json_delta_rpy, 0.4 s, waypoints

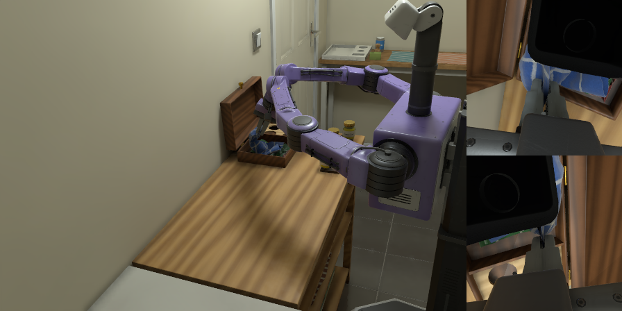R 660 -230 933, 37 14 -92, 90 21 39, 3. L 638 -131 931, 41 -7 -91, -90 -20 -39, 9. Base. Camera -166 1277 1642, 50 -74 -45, -85 -53 -7

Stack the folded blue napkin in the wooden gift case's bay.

{"right": {"position": {"x": -21.9, "y": -5.1, "z": -22.6}, "rotation": {"roll": -1.3, "pitch": 6.8, "yaw": 1.9}, "grip": 0.00}, "left": {"position": {"x": -26.0, "y": -5.4, "z": -22.4}, "rotation": {"roll": -1.9, "pitch": 6.7, "yaw": 1.8}, "grip": 0.05}}
